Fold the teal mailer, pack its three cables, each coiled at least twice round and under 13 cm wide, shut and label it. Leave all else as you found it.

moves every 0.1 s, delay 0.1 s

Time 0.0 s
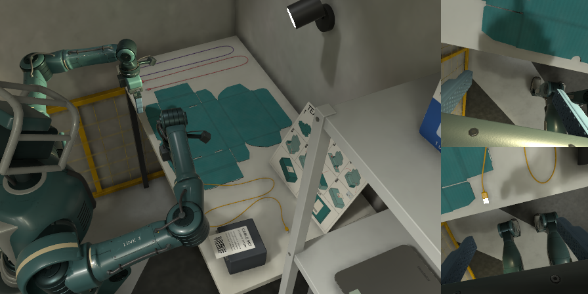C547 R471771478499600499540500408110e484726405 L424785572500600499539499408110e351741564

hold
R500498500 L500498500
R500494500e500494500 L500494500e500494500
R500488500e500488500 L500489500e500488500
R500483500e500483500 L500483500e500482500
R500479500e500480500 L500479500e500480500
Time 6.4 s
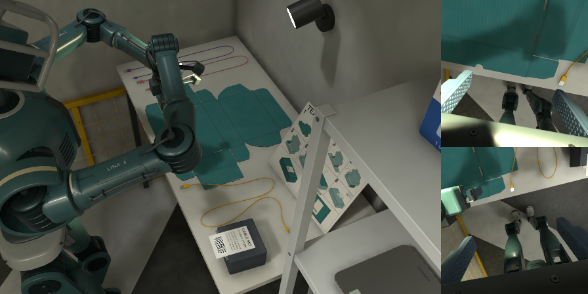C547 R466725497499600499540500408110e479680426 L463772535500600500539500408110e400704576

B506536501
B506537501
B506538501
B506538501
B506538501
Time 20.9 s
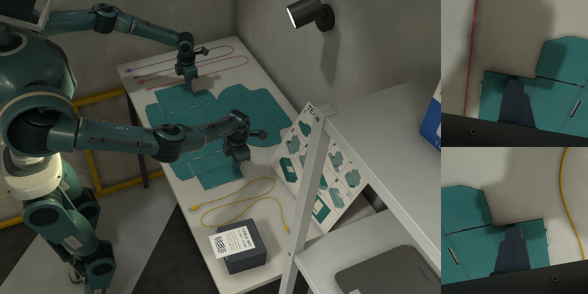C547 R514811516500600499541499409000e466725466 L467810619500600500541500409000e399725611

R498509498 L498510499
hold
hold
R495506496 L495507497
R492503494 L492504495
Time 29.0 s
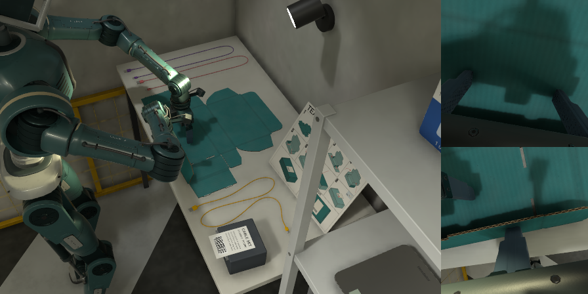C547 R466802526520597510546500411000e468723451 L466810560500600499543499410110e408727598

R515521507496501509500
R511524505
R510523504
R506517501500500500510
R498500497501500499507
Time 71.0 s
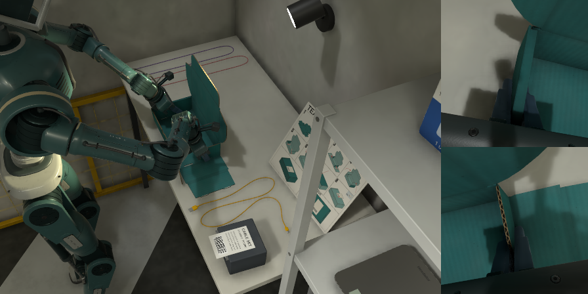C547 R488810527530594514542500409010e467725452 L461808585553581525543499410009e374746615

R496474497
R498460496500501499500
R500456495502500499497e506474485
R505469495507498502500e502481477
R511487494511496506496
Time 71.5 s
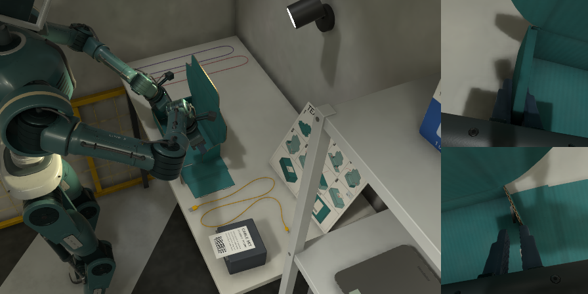C547 R486792525530594516541502409012e469716443 L461808585553581525543499410009e374746615

R515498494514494508500
R517501494515493508500
R517502494516494509500
R517502495516494509496
R517502494515494508500
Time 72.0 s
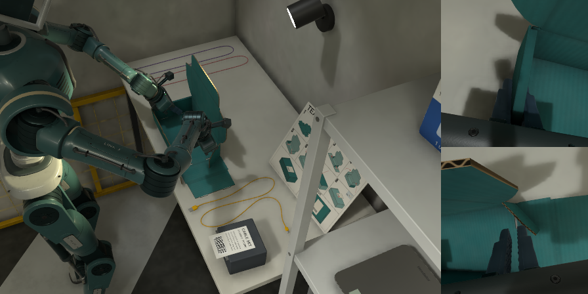C547 R493791521513589543548533418005e465717429 L461808585553581525543499410009e374746615

R517502494515494508495
R516504494515494508500
R513509495513494507500
R507525497508497504500
R499538500501499500500
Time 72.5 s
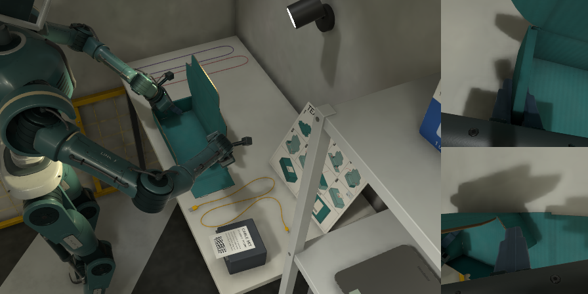C547 R501793518496576565549558435000e461726427 L461808585553581525543499410009e374746615

R485529502493502495500e501500502
R474512503488505492500e507480496
R471502509487506491500e511476503
R472502516487505492500
R479501524487505493500
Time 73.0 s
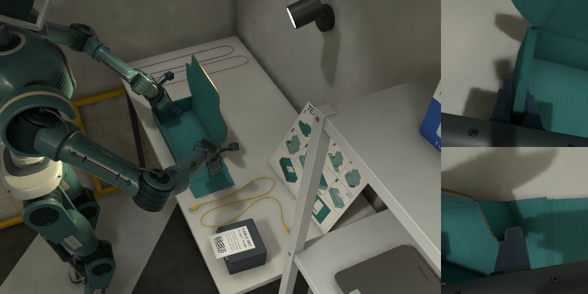C547 R490803520509585552550542424000e464721430 L461808585553581525543499410009e374746615

R485501529487506494500
R495500534490505496500
R505500539
R505488527499501499500e505494525
R494469504
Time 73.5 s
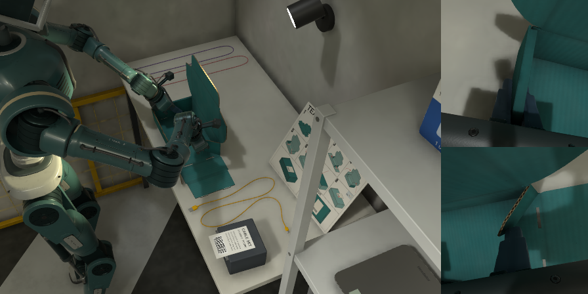C547 R486802537519591537547524415000e468722449 L461808585553581525543499410009e374746615

R481465483497500502500
R470479471491501506500
R463492465487502508500
R458499462485502509500e500491488
R455502460485501509500e500491491
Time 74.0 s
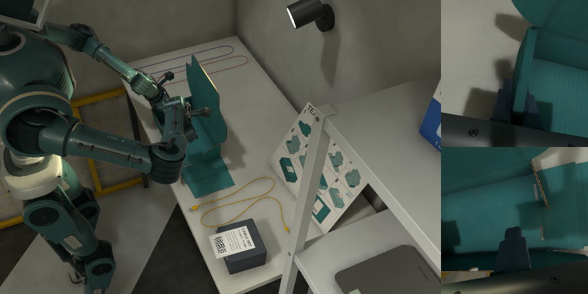C547 R471789525513596524544516412000e469715440 L461808585553581525543499410009e374746615

R455503460485502509500
R462510465486502508500
R472522473489501507500
R487530480493501505500
R504531484
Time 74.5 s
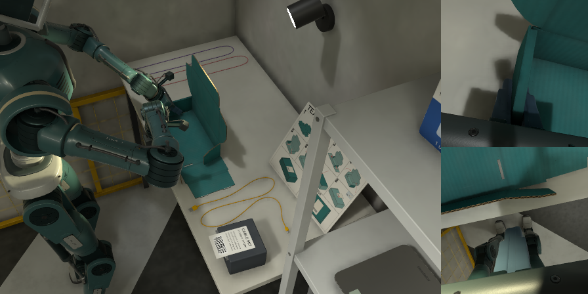C547 R452795507501600501541500409000e468717438 L461808585553581525543499410009e374746615

R522523487
R536511490
R542503499e502492499
R542500511
R534500525
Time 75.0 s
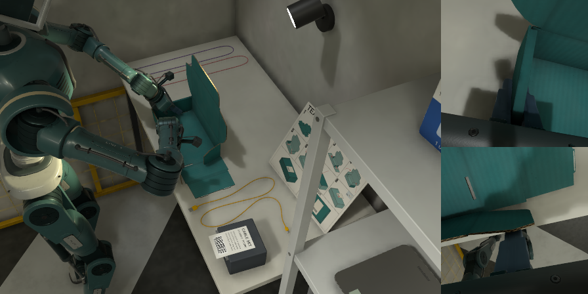C547 R467803503500600500541500409000e468717436 L461808585553581525543499410009e374746615

R524500535
R509500541
R495501543
R481501538e500504533
R469500529e499503526
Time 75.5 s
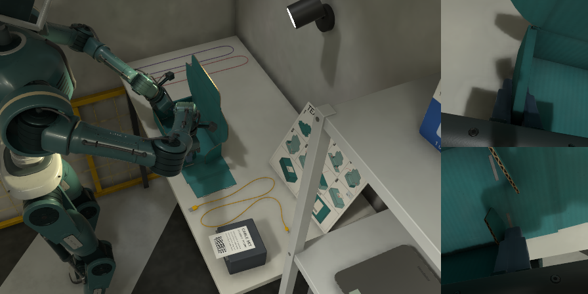C547 R472803523500600499541500409000e469720455 L461808585552581525544500410009e374746614

R478488516e501495512
R500469504500500500513e504485498
R518465492501500501500e505481483
R525477481502500502527e503486474
R528490474502500502500e501490470
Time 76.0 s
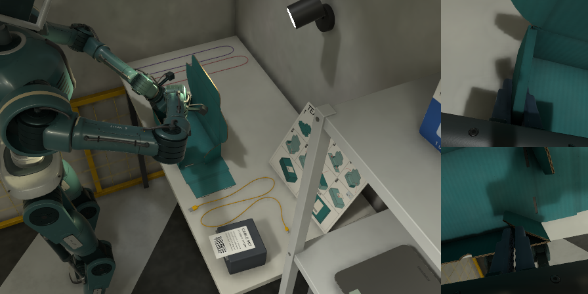C547 R469791526500600500541501409014e470713452 L461808585552581525544499410009e374746614

R530497470502500501524
R531500468503500501500
R530502467503500501515
R526512469502500501500
R521525472501500501505
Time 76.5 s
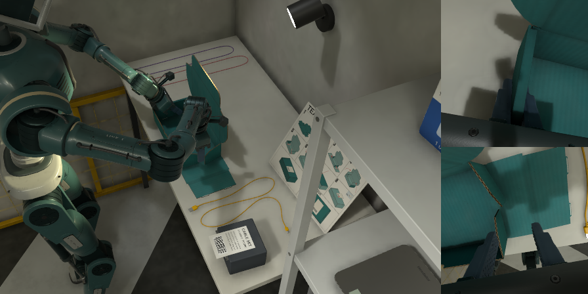C547 R485790509497600506541506409051e469712436 L461808585552581525544499410009e374746615

R517537474
R515545475e495515495
R510536481
R504517491
hold
